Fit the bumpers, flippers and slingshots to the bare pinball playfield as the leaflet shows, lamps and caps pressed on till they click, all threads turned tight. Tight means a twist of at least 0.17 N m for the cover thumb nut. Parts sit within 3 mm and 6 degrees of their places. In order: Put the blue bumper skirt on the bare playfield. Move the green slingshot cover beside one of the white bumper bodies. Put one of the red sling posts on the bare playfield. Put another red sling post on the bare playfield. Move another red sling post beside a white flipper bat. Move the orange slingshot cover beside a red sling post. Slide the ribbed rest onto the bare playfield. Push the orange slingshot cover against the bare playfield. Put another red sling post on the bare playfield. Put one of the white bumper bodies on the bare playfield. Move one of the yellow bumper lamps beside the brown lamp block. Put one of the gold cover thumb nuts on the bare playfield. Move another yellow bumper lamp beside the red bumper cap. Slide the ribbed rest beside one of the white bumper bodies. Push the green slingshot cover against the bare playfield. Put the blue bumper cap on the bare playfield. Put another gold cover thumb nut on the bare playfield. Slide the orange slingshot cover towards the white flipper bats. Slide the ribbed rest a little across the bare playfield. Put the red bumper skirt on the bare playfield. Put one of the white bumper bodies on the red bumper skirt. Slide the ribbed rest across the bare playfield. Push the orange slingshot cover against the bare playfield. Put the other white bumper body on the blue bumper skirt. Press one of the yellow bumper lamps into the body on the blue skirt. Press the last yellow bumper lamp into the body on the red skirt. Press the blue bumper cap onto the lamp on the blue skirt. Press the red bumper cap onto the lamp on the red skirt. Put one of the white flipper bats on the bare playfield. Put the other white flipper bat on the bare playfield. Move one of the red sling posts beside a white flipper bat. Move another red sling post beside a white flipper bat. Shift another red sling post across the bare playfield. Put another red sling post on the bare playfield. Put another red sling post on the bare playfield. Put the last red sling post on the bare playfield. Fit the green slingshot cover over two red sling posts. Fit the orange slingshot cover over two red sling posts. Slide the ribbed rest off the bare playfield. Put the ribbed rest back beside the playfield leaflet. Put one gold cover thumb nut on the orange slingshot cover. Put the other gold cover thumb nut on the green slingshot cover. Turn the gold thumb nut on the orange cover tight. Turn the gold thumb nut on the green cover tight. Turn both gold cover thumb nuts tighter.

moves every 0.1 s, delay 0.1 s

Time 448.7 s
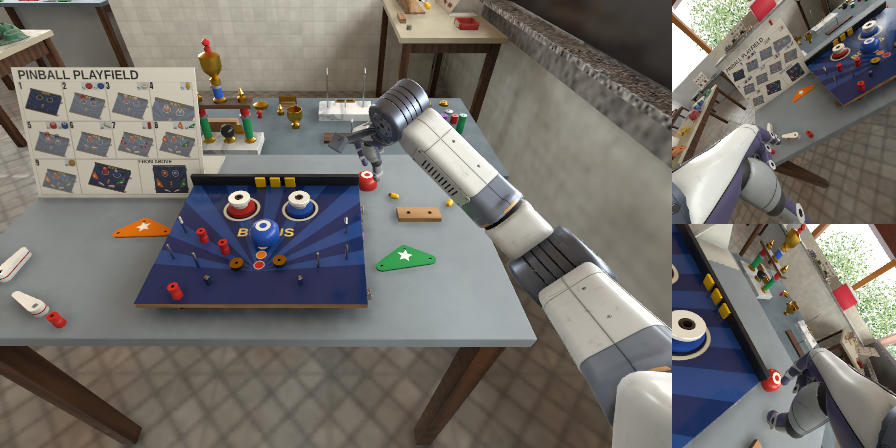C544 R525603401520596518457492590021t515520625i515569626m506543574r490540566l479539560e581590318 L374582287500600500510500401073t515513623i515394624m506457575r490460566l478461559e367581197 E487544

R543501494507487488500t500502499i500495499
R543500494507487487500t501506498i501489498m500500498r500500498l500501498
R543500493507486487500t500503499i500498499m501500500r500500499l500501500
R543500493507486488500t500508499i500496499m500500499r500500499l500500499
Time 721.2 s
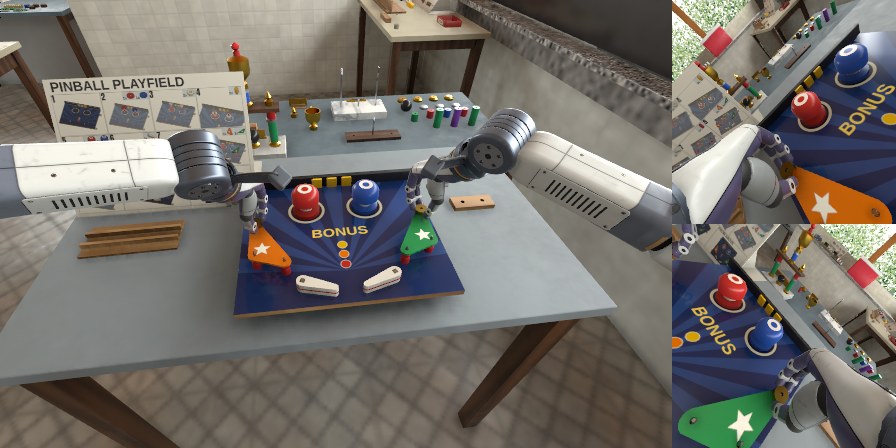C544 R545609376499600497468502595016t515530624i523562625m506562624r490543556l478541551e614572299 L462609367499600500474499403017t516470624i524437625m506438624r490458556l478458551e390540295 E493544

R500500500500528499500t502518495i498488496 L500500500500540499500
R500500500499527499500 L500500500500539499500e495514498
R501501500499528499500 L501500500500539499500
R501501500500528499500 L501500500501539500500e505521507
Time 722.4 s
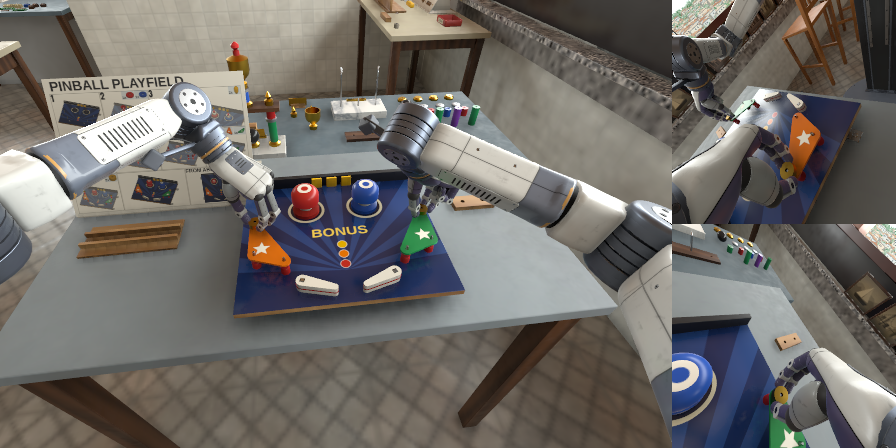C544 R544609375499600498587502549016t515530624i523562625m506562625r490543556l478541551e589568317 L462609367501600500418500557017t517469624i524437625m506438624r490457556l478458550e419556310 E493544

R501500500500515500500 L501499499500520501500
R501501499500504500500
hold
L500499499500500501500
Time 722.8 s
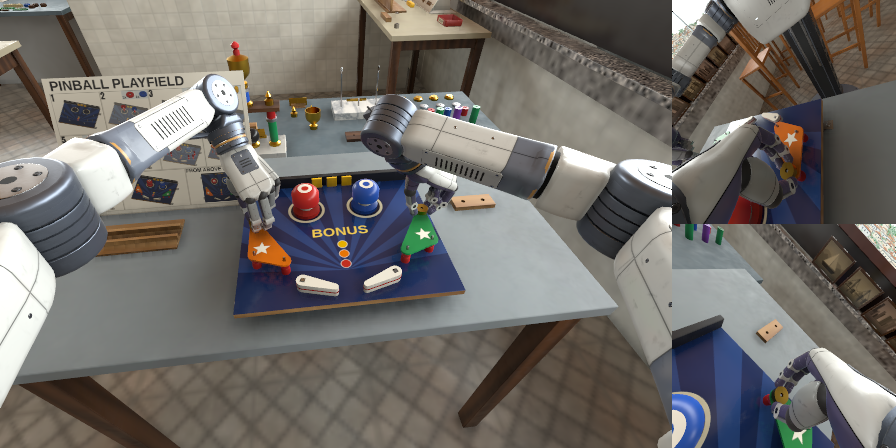C544 R545609375499600498595501531017t514530625i523561625m506562625r490543556l478541551e587562319 L462609367501600500436500577017t516470624i524438625m506438624r490457556l478458550e426556312 E493544

Rt502512497i499493498m500496499 Lt500488497i499505499m500505499
Rt500502500i500499500m500499500 Lt500498500i500501500m500501500
Rt500498500i500502500m500502500 Lt500502500i500498500m500498500
Rt500497500i500504500m500504500 L500500500t500503500i500496500m500496500
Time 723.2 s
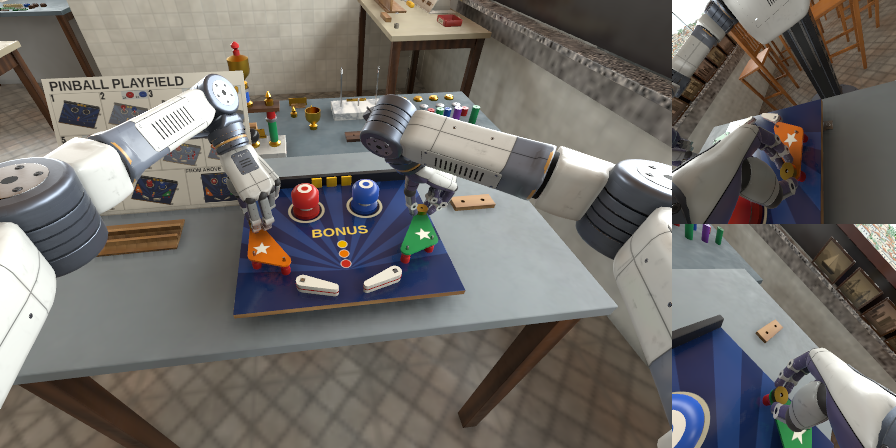C544 R545609375499600498595501531018t514528625i524562625m506562625r490543556l478541551e587562319 L462608367501600500436501577019t516472625i524437625m506438625r490457556l478458550e426556312 E493544

Rt500493499i500508500m500508500r500499501l500499501 Lt500505499i500493500m500493500r500501501l500501501
Ri500508500r500499502l501498503 Lt500505499m500494500r500501502l501503503
Rt501497499i500505500r500498506l501498505 Lt500503500r500502506l500501504
Rt501500500i500501500r500499504 Lm500498500r500501504l500501503
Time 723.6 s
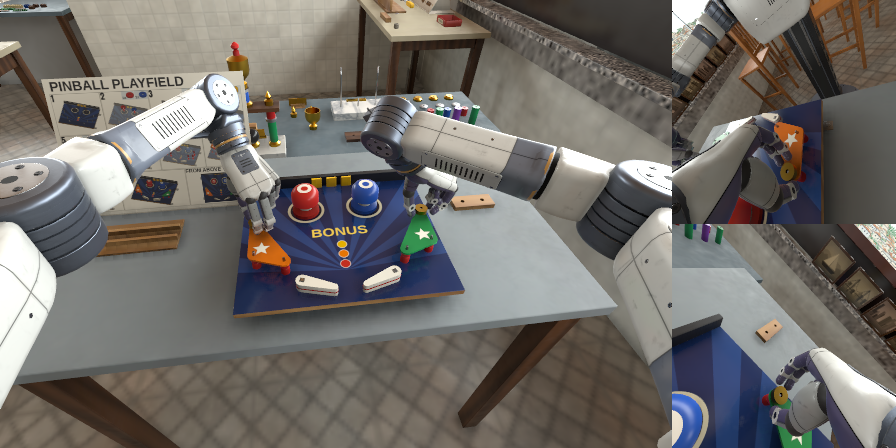C544 R545609375499600498595501531033t514522624i524570625m506570625r490542557l478540553e587563319 L462608367500600500436500577031t516477624i524431625m506431625r490458557l478460552e426556312 E493544

Lr500503504l500501505
Rr500498503l500500502 Lr500502503l501501504
R500499500500491500500r500498503e507491498 L500500500500493500500i500499501r500501503l501500504
R500500501500470501500r500499503l500500502e524482491 L500500500500474500500
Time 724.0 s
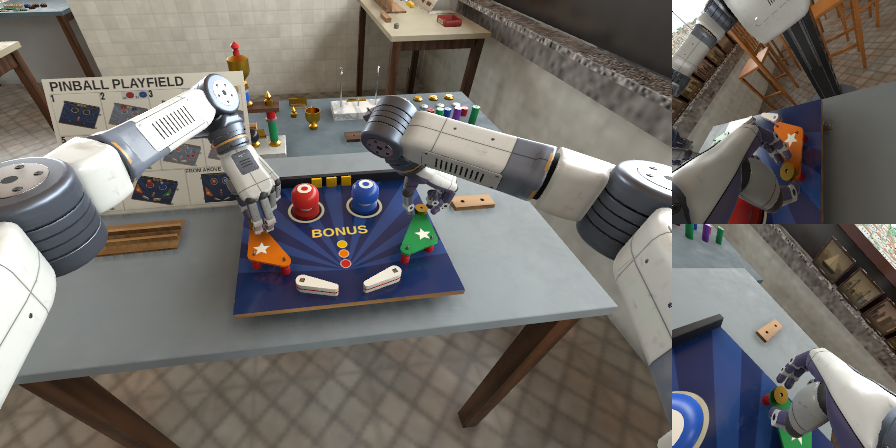C544 R545609375499600498595501532033t515523624i524570625m506570625r490540562l478539557e588562319 L462608367500600500436500577033t515477624i524430625m506429625r490461563l479461558e425556312 E493544

R500499500500451502500r500500502 L499500500500457500500r500500502
R500500499500441502500l501500502 L499500499500448500500r500499502
R500499499501438502500r500501501 L500499499501446499500e439497471
R501500500501438502500r500501501 L501499500501446499500
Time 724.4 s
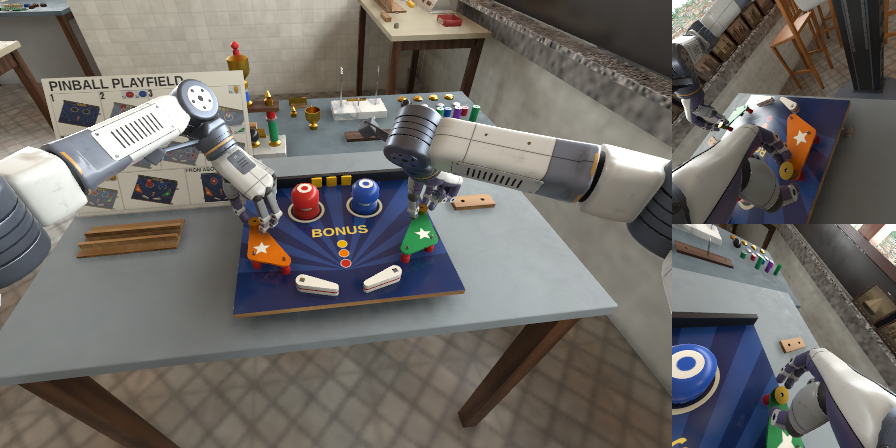C544 R544609376499600497549503587032t515523624i524570625m506570625r490539565l479539559e604557310 L462608367499600500403499523033t515477624i524429626m506429625r490460566l479461559e404556304 E493544

R501500499501439502500 L500499500501447499500
R500499499501443502500 L500500500500451499500
R500499500501447502500 L500500500501454499500e478473482
R500499501501452503500 L500500500501459499500e488463487
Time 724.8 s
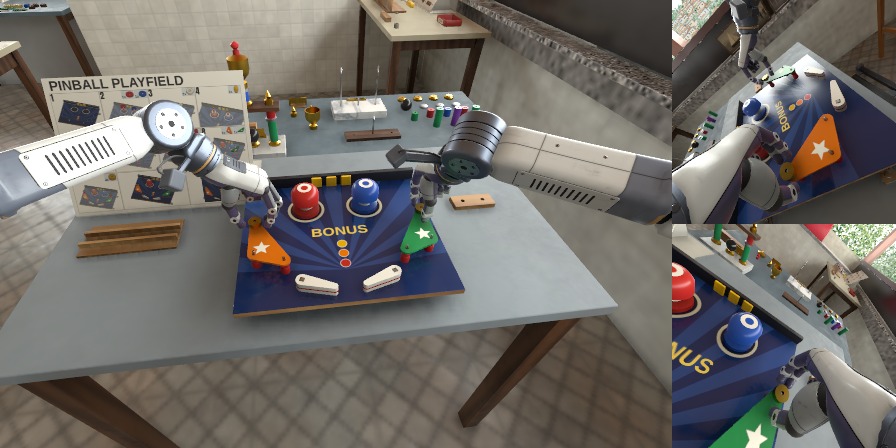C544 R544609375500600497473503596032t515523624i524570625m506570625r490540566l479539559e615558300 L462608367499600500410499457033t515477624i524429626m506429625r490460566l479461559e390550296 E493544

R501500502501456503500 L500499500501462499500
R501500501501459502500 L500500500500464499500
R501499501501459502500 L501500500500464499500e505476499
R500500501501459502500 L501500500500464499500e504493502
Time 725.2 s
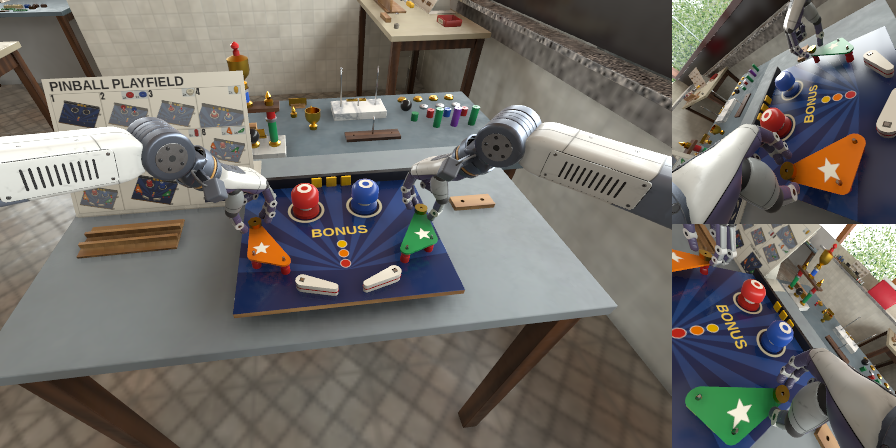C544 R545609375500600497425501566032t515523624i524570625m506570625r490540566l479539559e616560299 L462608367500600500441500419033t515477624i524429626m506429625r490460566l479461559e389537293 E493544

R500500501500458502500e485504514 L501500500500464500500e502512505
R499500500500453501500 L499500501500459500500
R499500500501446501500 L499500501500453500500
R499501500501441501500 L500500501500449500500
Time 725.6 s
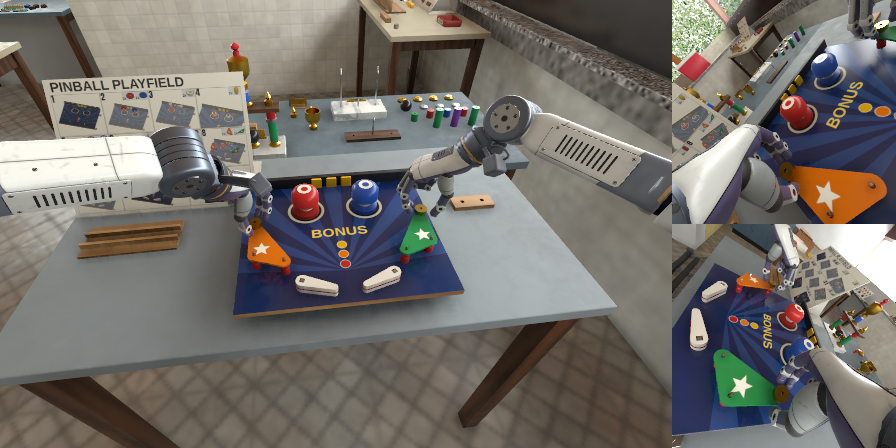C544 R545609375499600497402500519032t515523624i524570625m506570625r490540566l479539559e608563307 L462609367500600500483500401033t515477624i524429626m506429625r490460566l479461559e392540296 E493544

R501501501501439501500e445498535 L501500501500448500500e534497522
R500500501500439501500 L501500501500447500500
R499499500500439501500 L500500500500447500500e543499523
R499499499500449500500 L500500499499455501500
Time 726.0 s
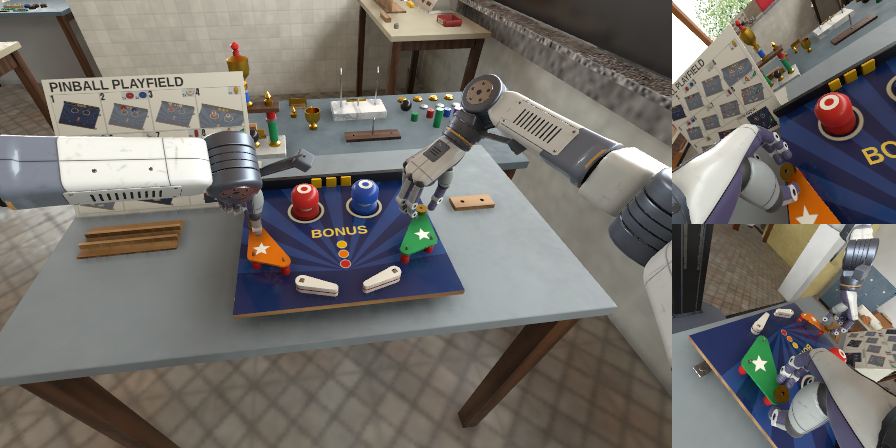C544 R544609376498600498425497434032t515523624i524570625m506570625r490540566l479539559e585562320 L462609367501600501558500419033t515477624i524429626m506429625r490460566l479461559e406540305 E493544

R500500499500462500500 L500500499499467501500e531497513
R501500500500471499500e465484509 L500500499499474501500
R500501499500473499500e469476507 L500500500500477500500
R501499501501476499500 L500500500500479500500
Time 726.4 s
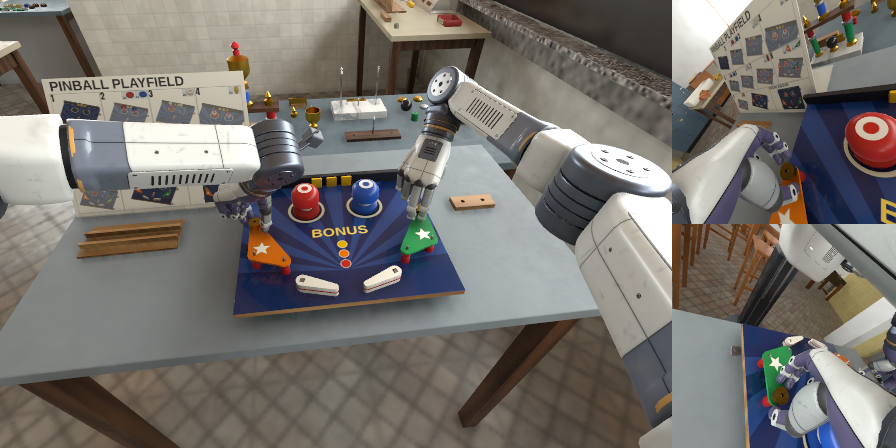C544 R544609375498600497458497409032t515523624i524570625m506570625r490540566l479539559e570556325 L462608367500600501583500445033t515477624i524429626m506429625r490460566l479461559e416540309 E493544

R500499501501485500500e483485503 L500500500500487500500e509502503
hold
R501500500500499499500
hold
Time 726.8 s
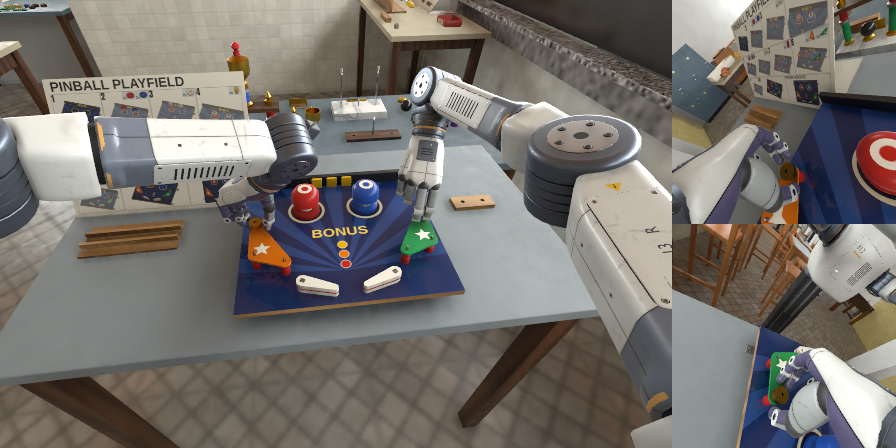C544 R544609376499600498475498403032t515523624i524570625m506570625r490540566l479539559e566552325 L462609367500600501591500458033t515477624i524429626m506429625r490460566l479461559e419541310 E493544

Rt500501500m500499500 Lt500499500i500503500
R500500500t500505500i500496500m500496500 Lt500495500i500507500m500504501
hold
Rt500504500i500496500m500496500 L500500500t499495500i500507499m500505500
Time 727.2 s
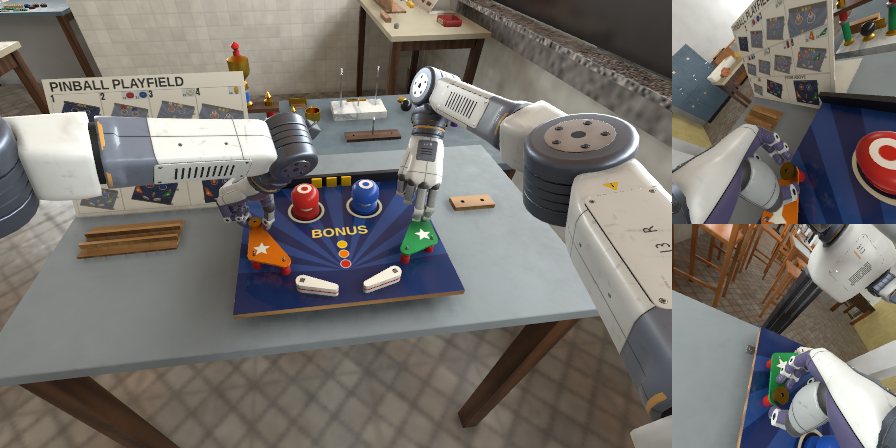C544 R544609375499600498475497403028t515525624i524568625m506568625r490540566l479539559e566552325 L462609367500600501591500458027t516475624i524434626m506431625r490460566l479461559e419541310 E493544

Rt500504500i500496500m500496500 Lt499496500i500507500m500506500
Rt500504500i500496500m500496500 Lt500496500i500502500m500506500
Rt500499500i500496500m500496500 Lt500501500m500505500
Ri500496500m500495500 Lt500495499i499505499m500502499
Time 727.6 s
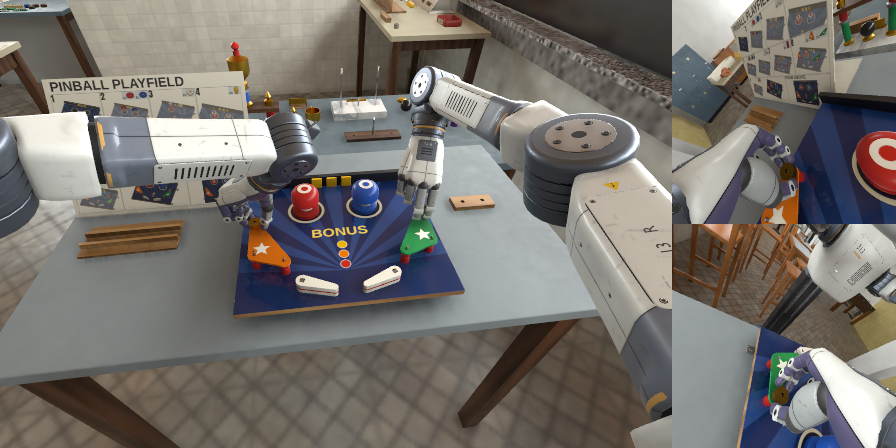C544 R544609375499600498475497403020t515527625i524562625m506563626r490540566l479539559e566552325 L462609367500600501591500458020t515472625i524438626m506437626r490460566l479461559e419541310 E493544

Ri500498500m500501500 Lt501488496i498509497m500505497r500500498l500500498
Rt501509498i499498499m500497498r500500499 Lt501484496i498510497m500506497r500500497
Rt501517496i499495498m500494497r500500497l500500498 Lt501485496r500500497l501500497
Rt501519495i499493498m500492497 Lr500500497
Rt501513496i499494498m500494497r500500497l501500497 Lr500500497l501499498
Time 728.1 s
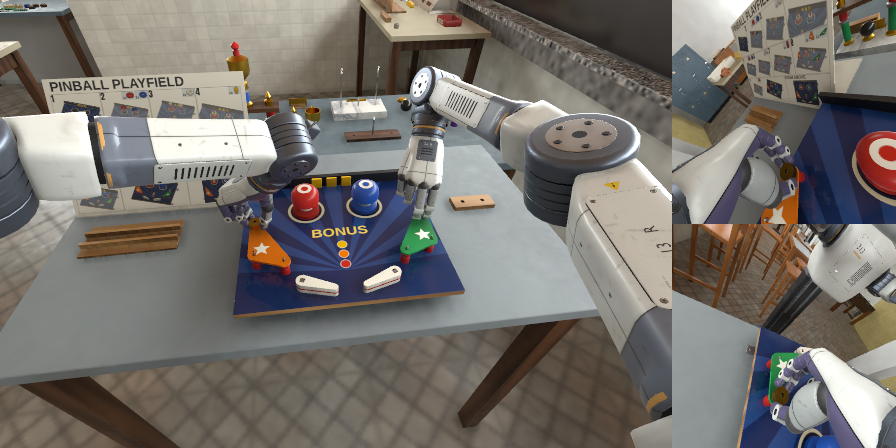C544 R544609375499600498475498403017t515530624i524562625m506563625r490540563l479539558e566552325 L462609367500600501591500458018t515471624i524439626m507438625r490460562l479461556e419541310 E493544

Rt501513496i499494498m500493497r500500497 Lr500500497l500500498
Rl501501498
Rt501514496i499494498r500500497l500500498 Lr500500497l500500498
Rt501515496l500500498
R500500500500513500500i499493498r500501497l500500498 L500500500500513500500r500499498l500499498
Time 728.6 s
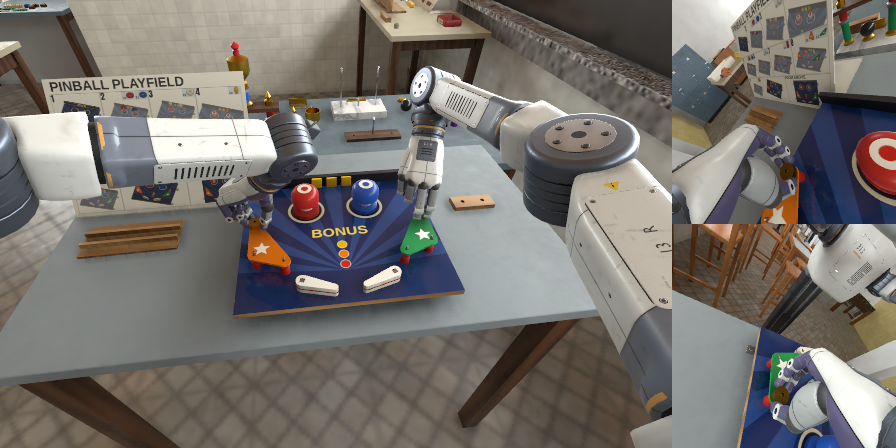C544 R544609375499600498475497403017t515530624i524562625m506562625r490540560l479540555e566552325 L462609367500600501591500458018t515471624i524439626m507438625r490460559l479460554e419541310 E493544

R500500500500534500500m500493497l500501498 L500500500500533500500
R501500500500551499500r500501498l500501498e556495487 L500500500500548500500e463491484
R501500500500557499500t502516495m499492497 L500500500500553500500r499499499l500499499
R500500500499558499500t502518494i498492497m499490496r499501499l500501499e565489475 L500500500500555500500t501484495i498510497m499507497
